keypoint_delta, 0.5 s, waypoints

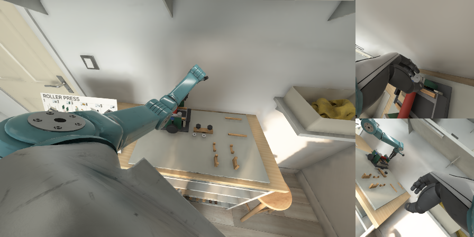R 498 338 45, -11 88 45, -21 -47 86, 40, tips 15 19 125, 24 74 126, 6 74 125. L 30 464 621, 1 100 0, 69 -1 -72, 28, tips 15 -26 124, 24 -68 125, 6 -68 125. Base. Head 41 47. Camera 1502, 0 73 68, 100 0 0

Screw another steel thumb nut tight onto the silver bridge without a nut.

R500500499501502497499498505t500500500i500500500m500500500 L501500499503501515493500486t500500500i500501500m500500500 B500500500 E499500
